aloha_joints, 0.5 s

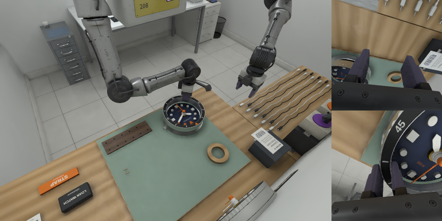R joints 19 8 -73 102 21 -100 31, 259 59 91, 0 0 -100, 70 -71 0, 18. L joints 73 49 -105 107 70 -68 -22, 450 248 191, 0 1 -100, 100 9 0, 60. Torso joints 569. Base. Camera 736 -409 756, -52 37 -77, 56 83 2
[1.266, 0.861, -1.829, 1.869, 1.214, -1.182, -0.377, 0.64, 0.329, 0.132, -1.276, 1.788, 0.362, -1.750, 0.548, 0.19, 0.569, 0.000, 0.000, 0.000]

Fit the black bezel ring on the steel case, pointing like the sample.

[1.267, 0.861, -1.829, 1.869, 1.214, -1.182, -0.377, 0.64, 0.329, 0.128, -1.282, 1.751, 0.345, -1.723, 0.544, 0.00, 0.569, 0.000, 0.000, 0.000]
